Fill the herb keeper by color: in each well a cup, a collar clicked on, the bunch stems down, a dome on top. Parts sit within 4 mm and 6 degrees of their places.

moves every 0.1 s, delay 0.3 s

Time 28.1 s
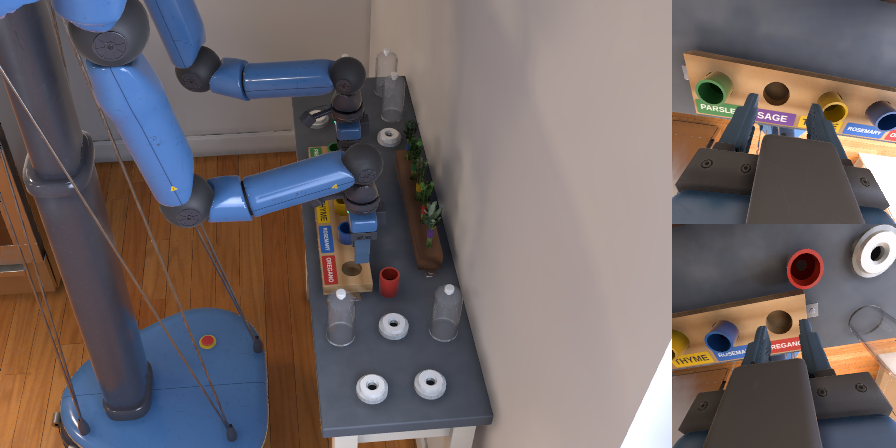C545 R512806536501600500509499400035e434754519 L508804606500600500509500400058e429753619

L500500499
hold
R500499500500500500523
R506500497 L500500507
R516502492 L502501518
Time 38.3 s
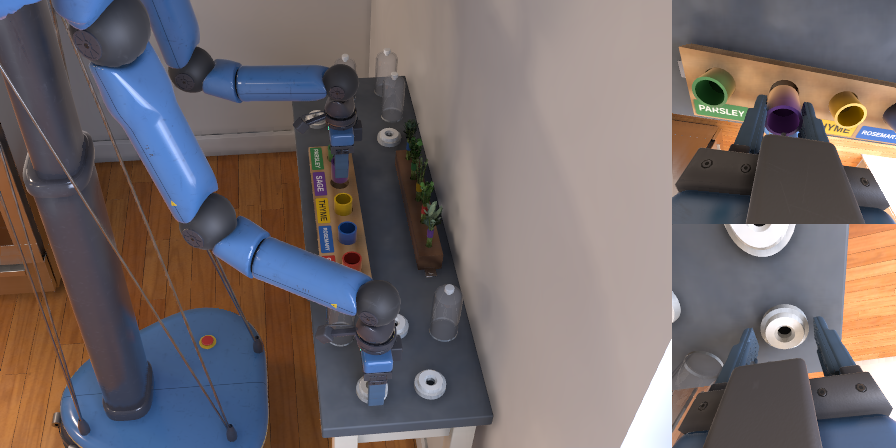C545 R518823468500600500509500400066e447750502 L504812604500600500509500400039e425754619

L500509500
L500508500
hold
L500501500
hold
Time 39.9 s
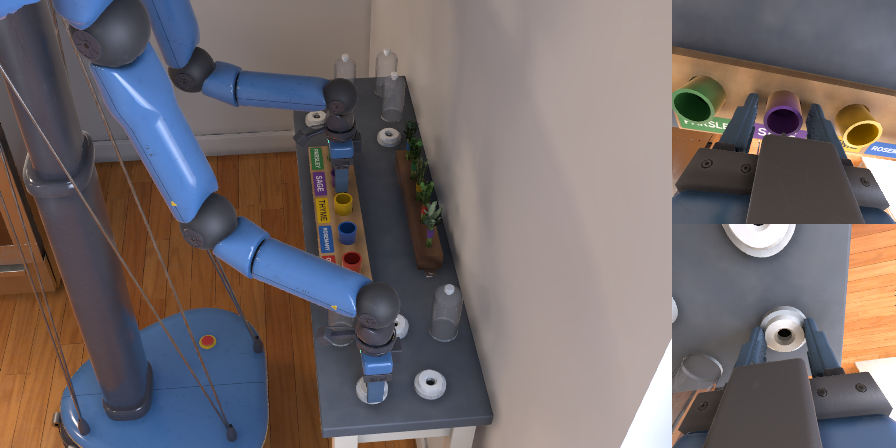C545 R518823468500600500509500400046e447750502 L504817603500600500510500400058e425754619

R504483540500500499500 L516480526
R505483547500500498500 L524486537
R505484550501500497500 L528495543500500501500
R504485550501500497500 L530503544
R502486550501500496500 L529510544
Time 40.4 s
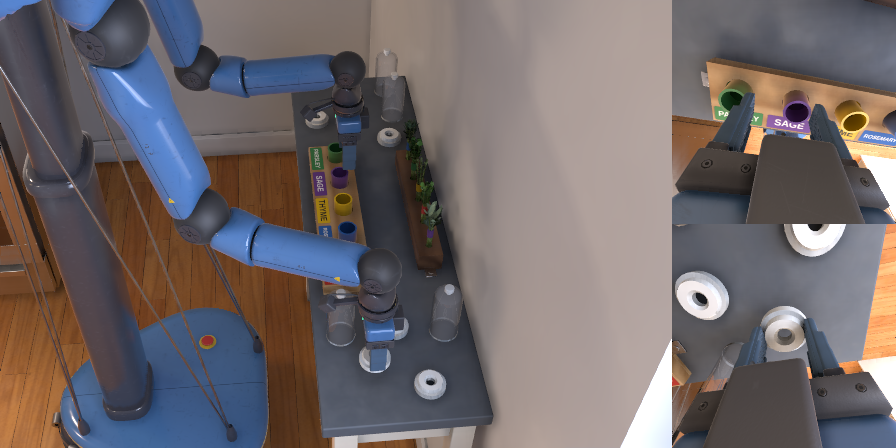C545 R520814486502600500509499400046e442752508 L510805614500600500509500400066e431753621

R500488551501500496500 L528514544
R496490551501500496500 L527515542
R493491551501500496500 L525514539
R491493550501500497500 L521512532
R488494550501500497500 L516509523
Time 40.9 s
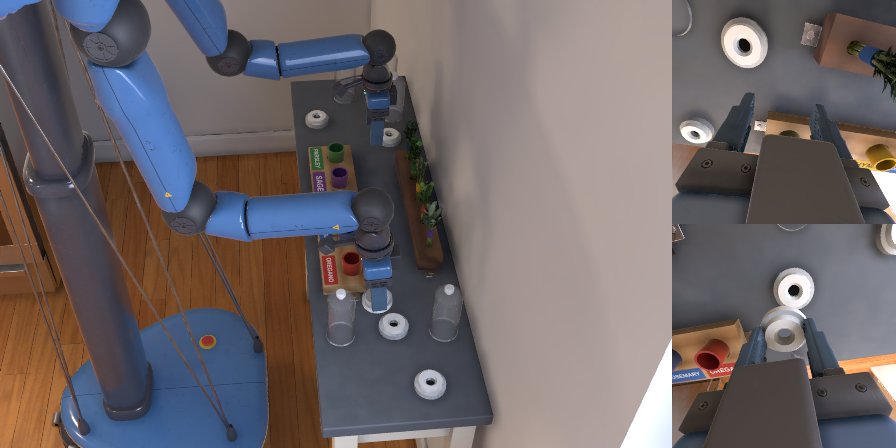C545 R520807514509600500509499400046e435754515 L527811639499600500509500400066e448747628

R486494549501500497500 L510506514
R484495549501500497500
R483497547
R484499543501500499500
R487501535 L500500500
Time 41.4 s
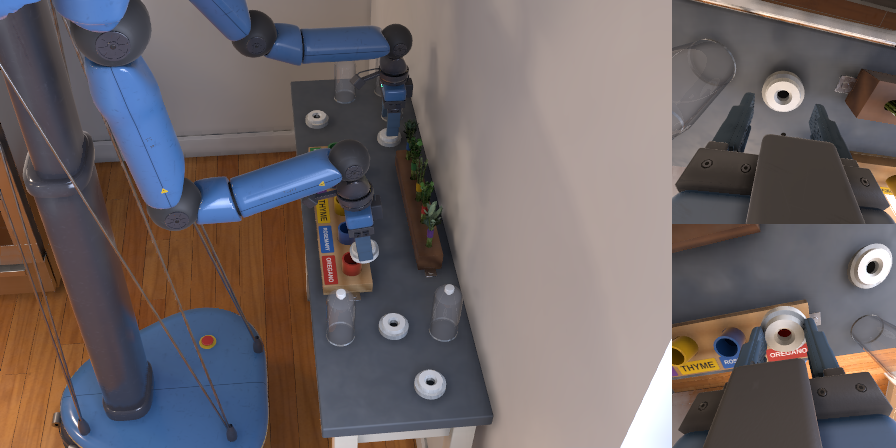C545 R514804542516599501509499400046e429755518 L534815650500600500510500400066e458741633

R490503525
R495503515 L500500500
R498501506
hold
hold
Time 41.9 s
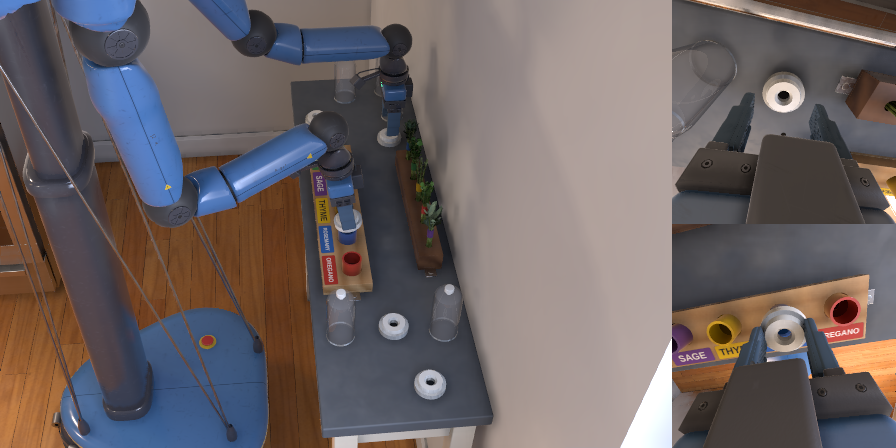C545 R507804559517599501509500400046e428755520 L534815650500600500509500400066e458741633

hold
R498506499 L500509500
R497511499 L500518501
R497511499 L500519501
R499509500 L500515500
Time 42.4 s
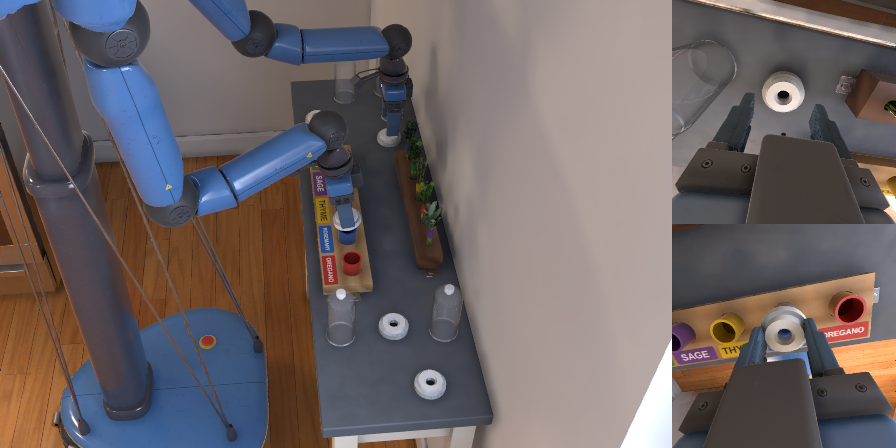C545 R507805559516599502509500400046e428755520 L534817650500600500509500400066e458741633

R504506501 L500508500
R508502501
R506501500500500504500
R502502500500500508500
R500502500499500510500
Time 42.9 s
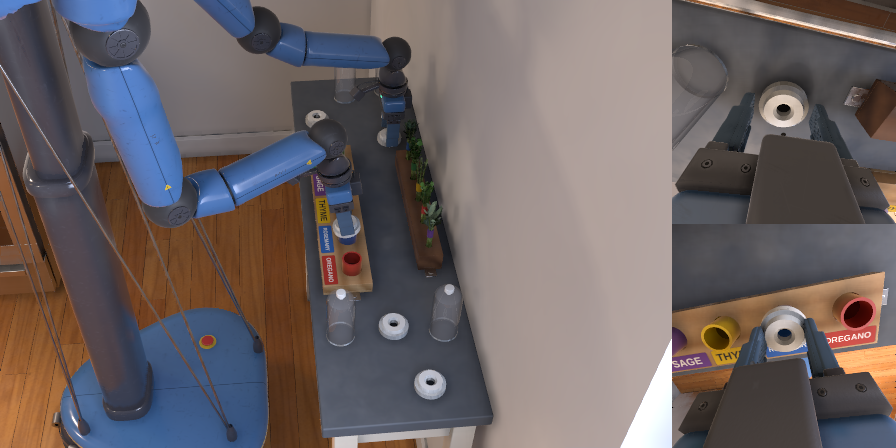C545 R508810560516599502509500400046e428755520 L534823650500600500510500400066e460739634

R500503500499500510500
R498509499
R497514499
R497515499
R498513499
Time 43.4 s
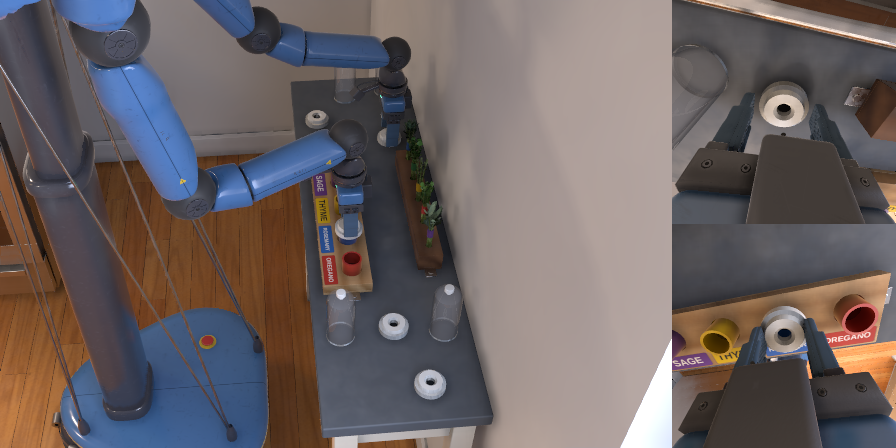C545 R508811560501600501509501400046e436753524 L534823650500600500509500400066e460739634

R498508499
R498503499
R498502499
R498501500500500501500
L499499499
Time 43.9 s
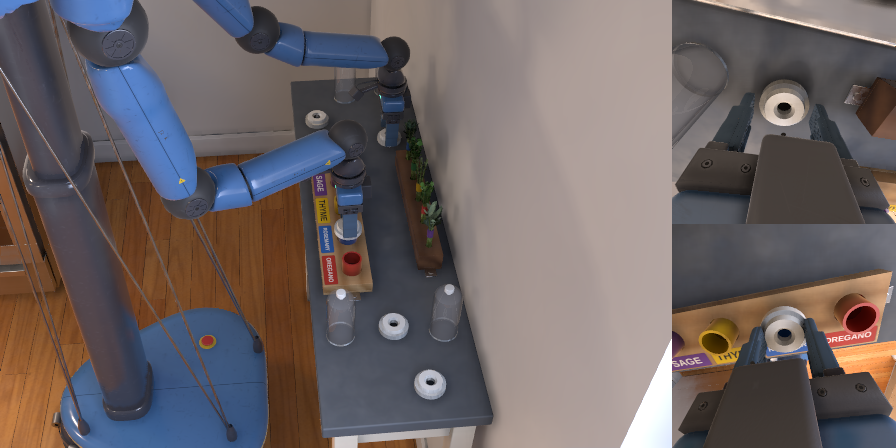C545 R508811559502600500508500400046e435754523 L534824650500600500510500400066e460739634

hold
hold
hold
R499502500500500500520 L500500500500500500472
hold
hold
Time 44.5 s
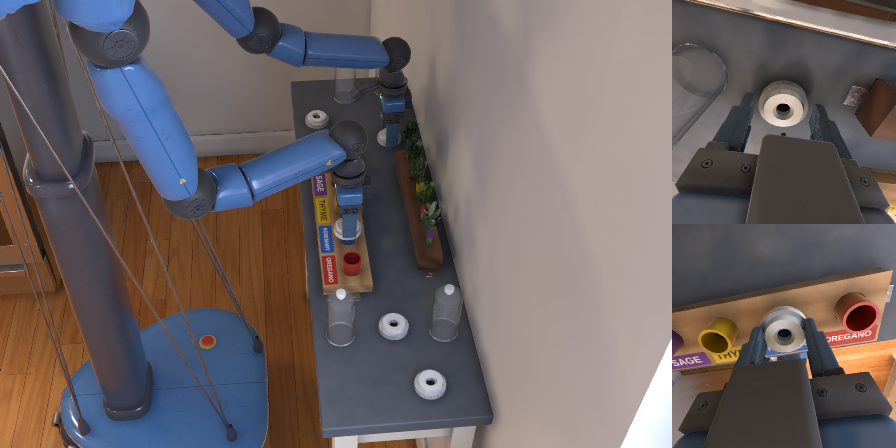C545 R508811559501600500508500400046e436754523 L534823650500600500510500400066e460739634

hold
hold
hold
R500499499 L500498500
R500493500 L497491498
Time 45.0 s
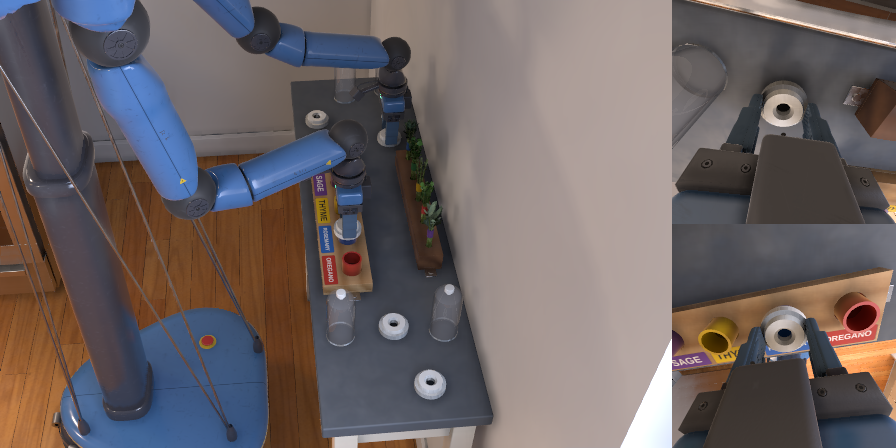C545 R507812560501600500508500400064e435754523 L534823650500600500510500400046e460739634

R500488499 L493482495500500499490
R503483492 L485476489500500498500
R507482482 L476473482500500497500
R512485470500501500500 L469475477500500495500
R515489460500502500500 L466478474500500494500
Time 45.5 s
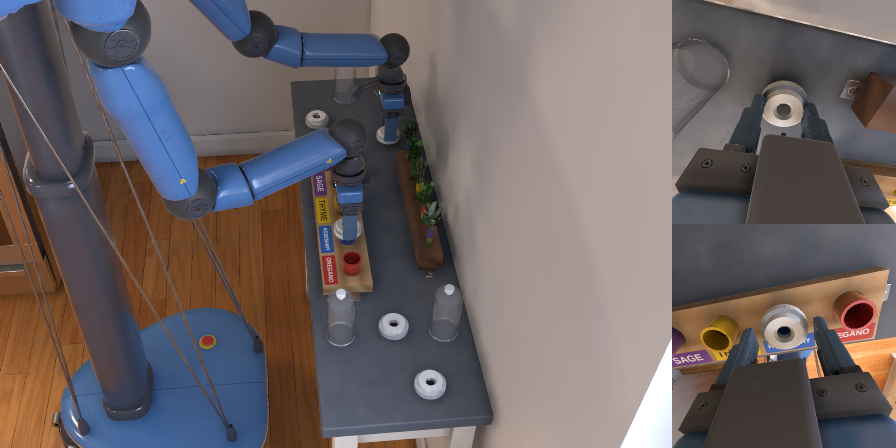C545 R508808559501600500509500400066e435754523 L532818648501600500510500400046e452744631

R517496455500503501500 L464483473501501494500
R519503454500504500500 L464487472501500494500
R518510455499504500500 L467492474500500495500
R517515457499504500500 L470496478500500496500
R517516457499504500500 L477499483
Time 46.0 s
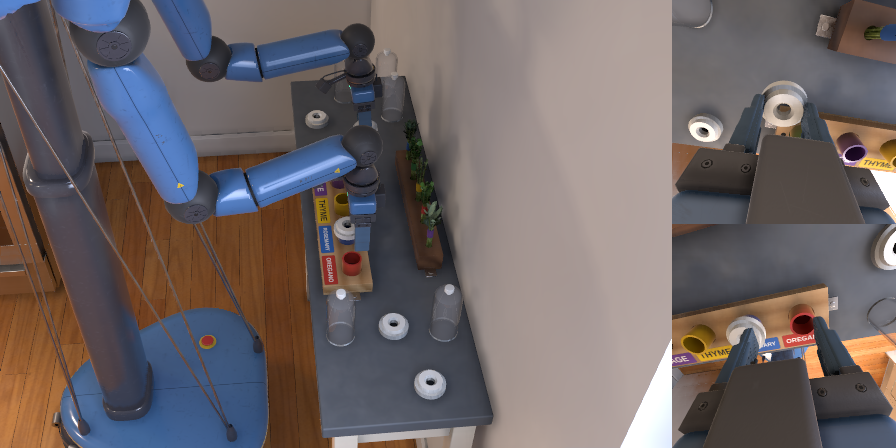C545 R515803539500600501505501400066e439753519 L514806635512599501509500400046e425754624

R517516458499504500500 L484500488
R516515461 L492501494
R515513465499502500500
R511510473
R507507482
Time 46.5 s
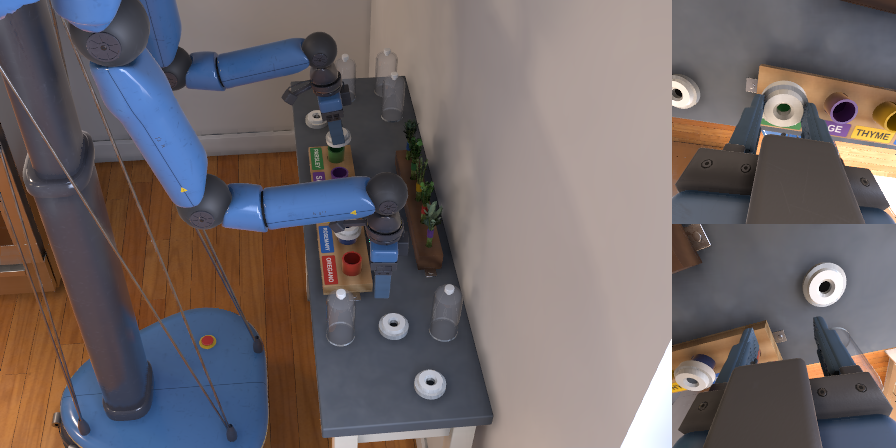C545 R525811515500600501498501400066e446751515 L501804625517599502509500400046e412755623

R503503492
R501500498
hold
hold
R500510500 L498505500
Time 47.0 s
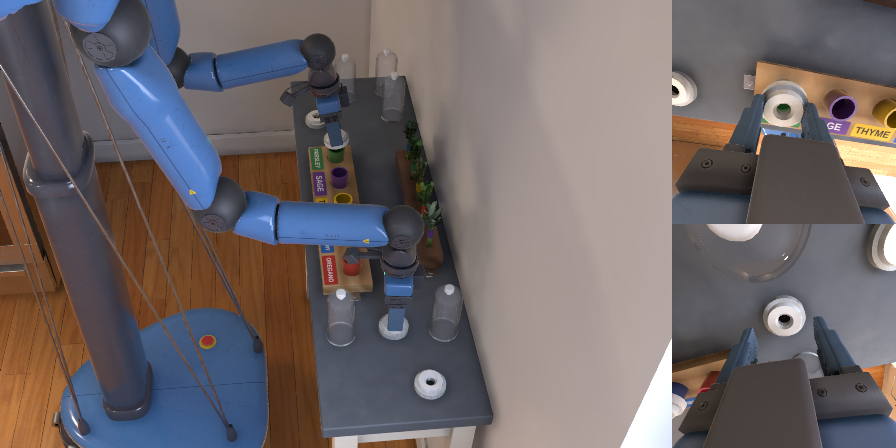C545 R529815504499600500496500400066e450750512 L501804625516599502509500400046e412755623

R501519500 L496510500
R500519500 L496511499
R500515500 L499509500
R500508500 L503505501
L507502501
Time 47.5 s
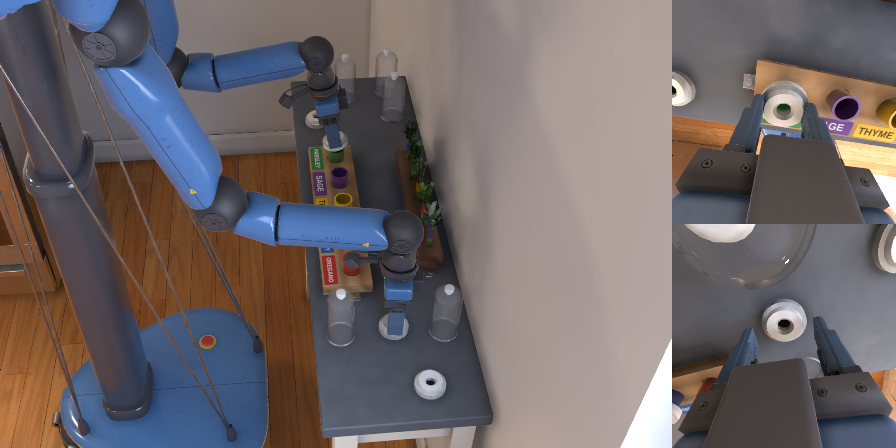C545 R530820504499600500496500400066e451749512 L500807625516599502509500400046e411755623

L506501500499500504500
L502502500499500508500
L501502500499500510500
L500503500499500510500
L499509500
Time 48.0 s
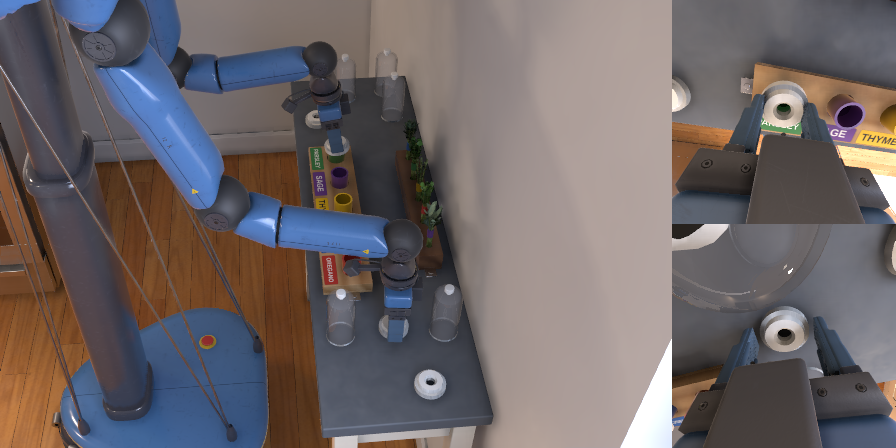C545 R529823504500600500496500400066e452749512 L502810625512599501509500400046e416755623

L497514499
L497515500
L499512500
L499507500
L498502500
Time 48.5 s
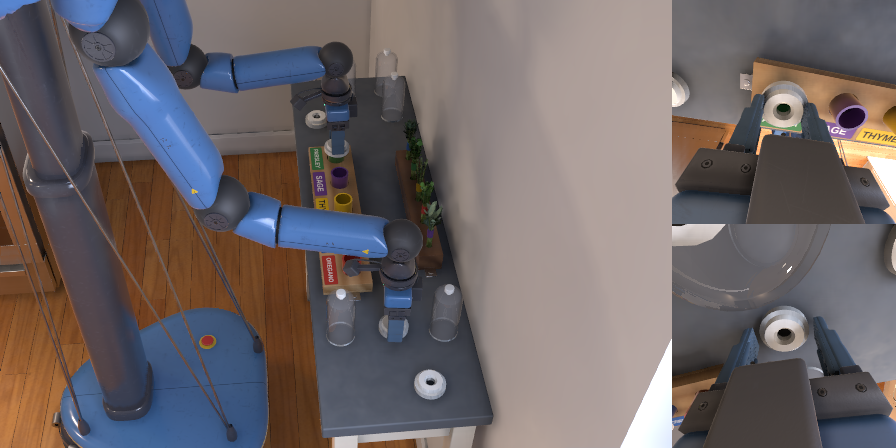C545 R529823504500600500496500400066e452749512 L502811625502600500510500400046e421754623

L498501500
hold
hold
hold
hold
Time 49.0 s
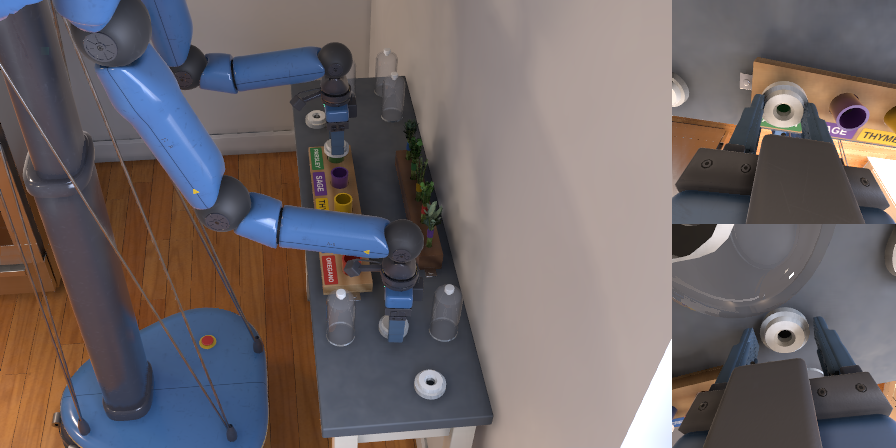C545 R530824504500600500496500400066e452749512 L502811625501600500509500400046e421755623

L500501500500500501500
R500500500500500500472 L500501500500500501520
hold
hold
hold
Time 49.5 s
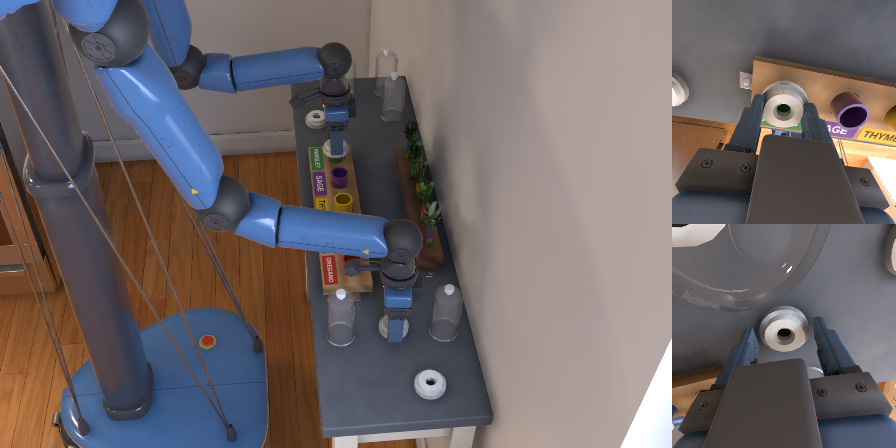C545 R530823504500600500496500400066e452749512 L501811625501600500509500400046e421755623

hold
hold
R499495502 L500496500
R498485505 L500491499
R495478515500499499490 L499486503
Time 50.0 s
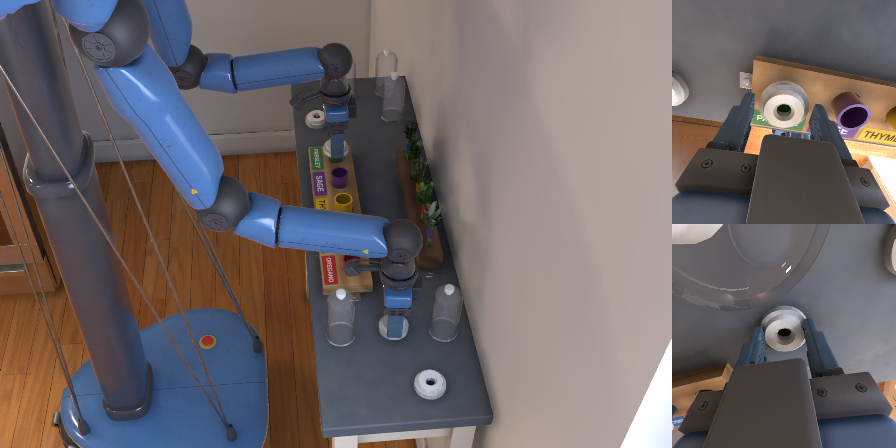C545 R529823504500600500496500400046e452749512 L501812625501600500509500400066e421755623

R490475529 L497484511
R487475539500499499500 L493486521
R486478544500498498500 L490489533
R485482546501497497500 L489496540
R485484547501497496500 L488506543
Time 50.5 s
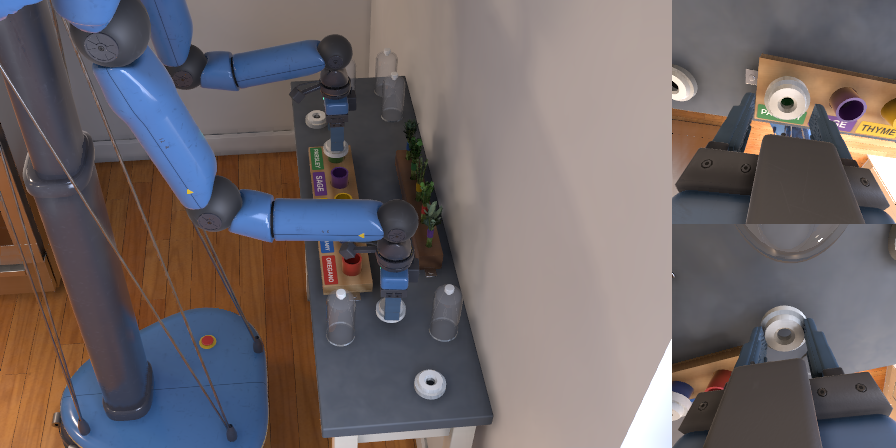C545 R527813513501600499497499400045e445752515 L500805629501600500509500400066e420755624

R485487547501497496500 L487513543
R485489547501497496500 L488516542
R485491548500497496500 L489517539501500501500
R485495549500497496500 L490516536
R485497550501497497500 L492513529
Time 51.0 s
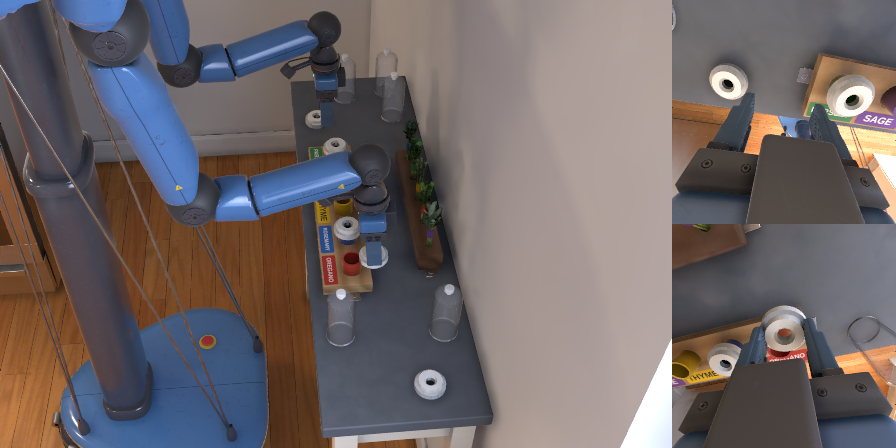C545 R518804539508600500503500400045e436754520 L494807651501600499509499400066e418755626

R485499550501498497500 L494510521
R486501547501498497500 L497506513
R486504542501498498500
R488505534 L500500501500500500500
R492505525
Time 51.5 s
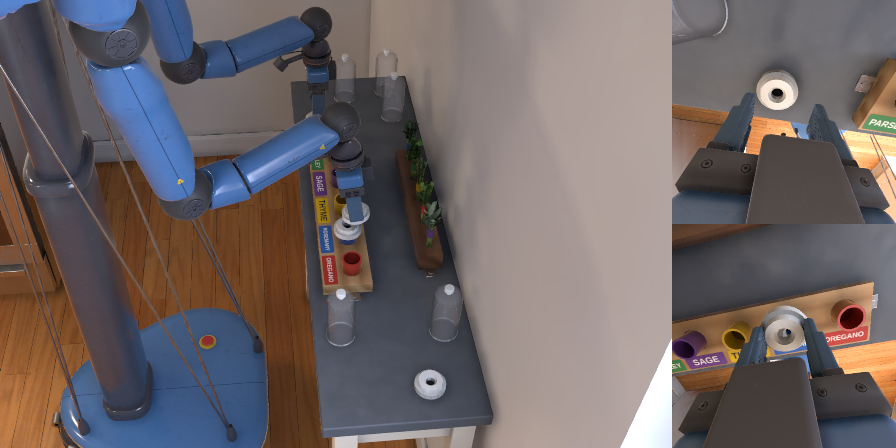C545 R510802567515599500507499400045e434754525 L489815667500600500509500400066e420755628

R496504515
R498502506
hold
hold
hold
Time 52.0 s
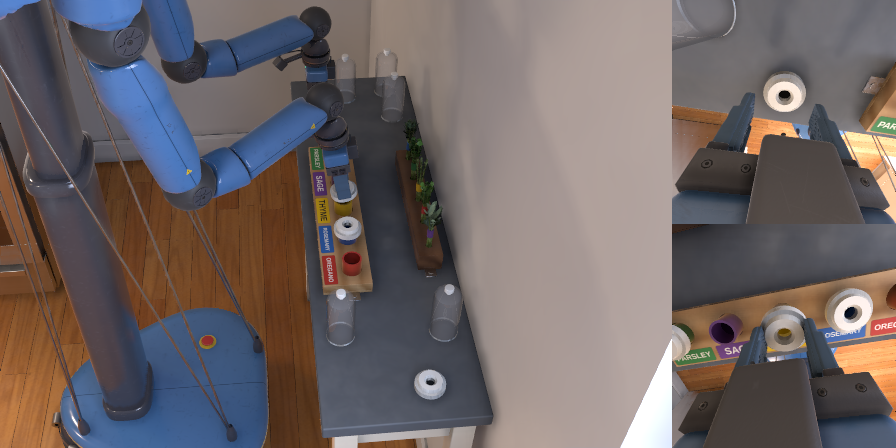C545 R505804581516599501509500400045e435753529 L489815668500600500509500400066e420755629

hold
R498505500 L500509499
R497510500 L501518499
R497511499 L500519500
R499509499 L500515500
R504505500 L500509500
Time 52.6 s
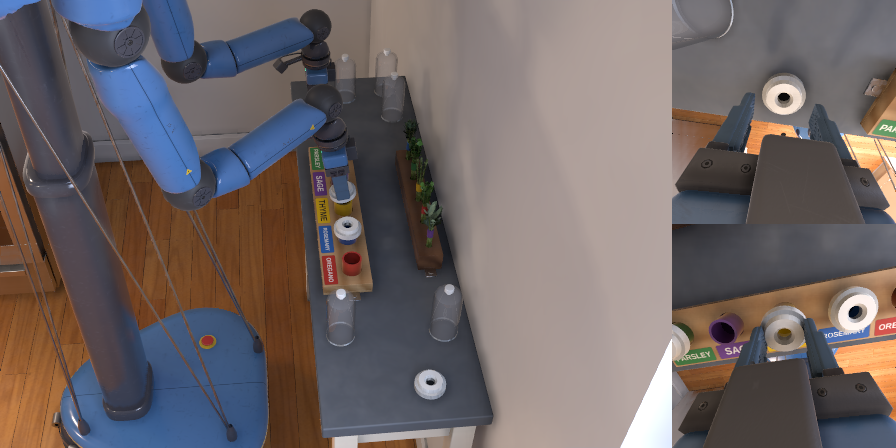C545 R504807581516599501509500400045e434753528 L490819668500600500509500400066e420755629

R508502501
R506502501500500504500
R502502500499500508500
R501502500499500510500
R500503500499500510500
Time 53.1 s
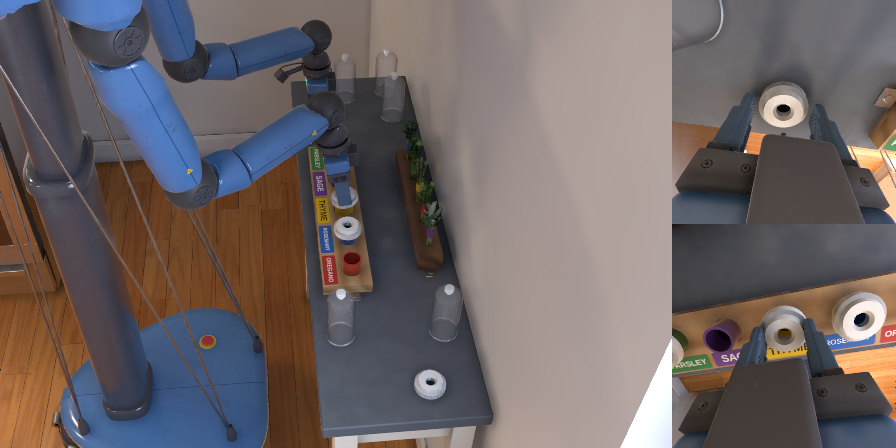C545 R506810582514599501509500400045e437753530 L490823668500600500509500400066e421754629

R499509500499500506500
R497514499
R497514499
R498512499
R498507499
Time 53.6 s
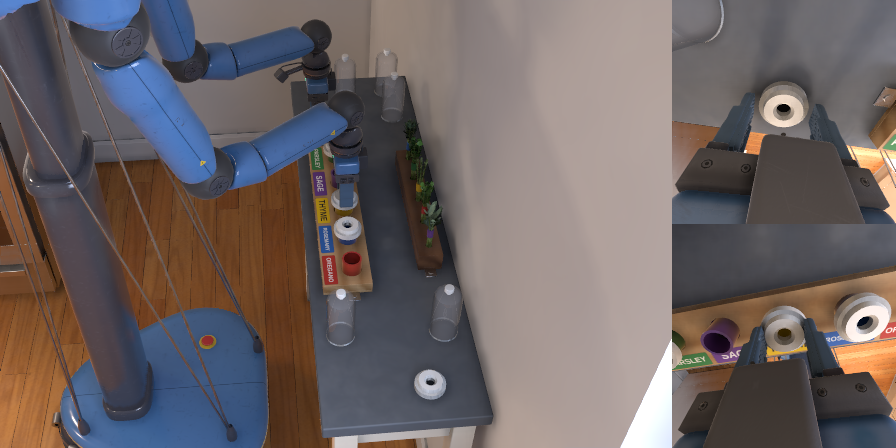C545 R506811582501600500509500400046e442750533 L489823668500600500509500400066e421754629

R498502499
R498501499500500501500
hold
hold
hold
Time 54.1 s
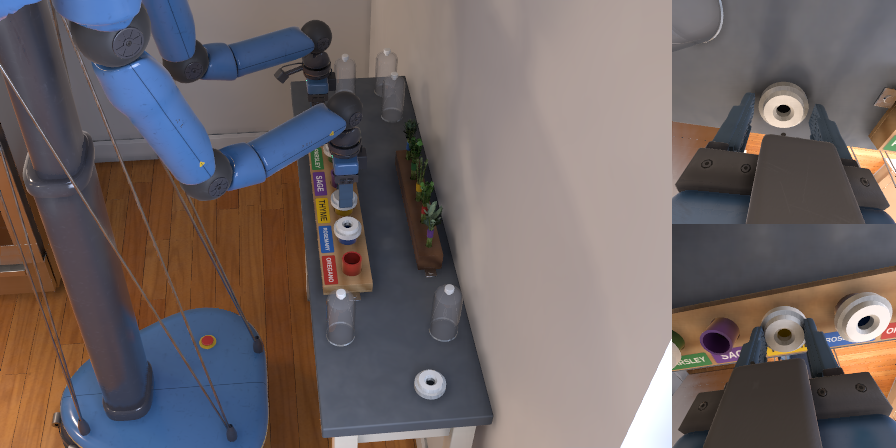C545 R506811582501600500509500400045e442751533 L490824668500600500509500400066e421755629

hold
hold
R500501499500500500521 L500500500500500500472
hold
hold
